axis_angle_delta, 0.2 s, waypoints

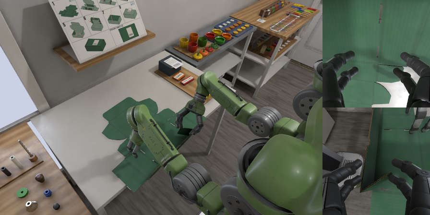R 456 -88 891, -14 64 -76, 98 17 -4, 56, tips 19 -35 146, 18 38 146, -18 33 146, -18 -39 146. L 558 116 851, 10 -8 -99, -9 99 -9, 89, tips 19 55 146, 18 -50 146, -18 -46 146, -18 45 146. Base. Camera 114 461 1703, 47 -50 -72, -71 -71 3

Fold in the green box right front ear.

right position: 1.3 1.0 1.7; rotation: -0.99 0.00 0.17 12.3; gripper: 5.9; thumb: 0.0 -0.3 0.0; index: 0.0 0.0 0.1; middle: 0.0 0.5 0.0; ring: 0.0 -0.8 -0.1
left position: 0.6 1.8 1.6; rotation: -0.42 0.40 0.81 14.7; gripper: 7.7; thumb: 0.0 -0.8 0.0; index: 0.0 0.5 0.0; middle: 0.0 0.3 0.0; ring: 0.0 -0.2 0.0
base: 0.0 0.0 0.0
